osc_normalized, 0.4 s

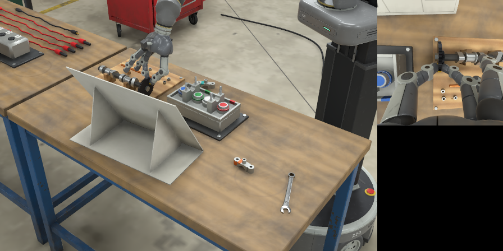R 685 -237 892, 34 5 -94, 38 -92 8, 3, tips 0 -15 176, 30 97 176, 0 11 178, -30 99 175. Base. Camera 1258 1239 1803, -36 -73 -58, -89 45 -1

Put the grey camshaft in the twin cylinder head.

[0.094, 0.031, 0.045, 0.000, 0.000, 0.000, 1.00, 0.000, 0.000, 0.000, 0.000, 0.000, 0.000, 0.000, 0.000, 0.000, 0.000, -0.018, 0.007, 0.000, 0.000, 0.000]
